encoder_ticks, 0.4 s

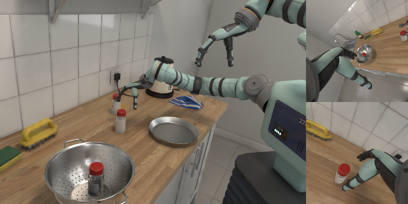R joints 42 64 -16 101 75 -108 118, 569 -401 132, 26 21 -94, 62 -78 0, 81, tips 12 -10 103, 18 89 104, 3 90 105. L joints 146 39 -83 86 141 -111 114, 403 -50 428, 0 0 -100, -100 0 0, 81, tips 13 10 103, 18 -89 104, 3 -89 105. Torso joints 267. Camera 750 523 583, -28 -86 -42, -96 25 13
2528,2774,1868,3201,2896,817,3389,81,12,-10,103,18,89,104,3,90,105,3705,2490,1106,3021,3652,790,3345,81,13,10,103,18,-89,104,3,-89,105,267

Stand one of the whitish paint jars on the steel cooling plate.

2516,2744,1847,3182,2840,857,3376,73,12,1,104,18,78,105,3,83,105,3705,2489,1106,3021,3651,791,3344,81,13,10,103,18,-89,104,3,-89,105,267
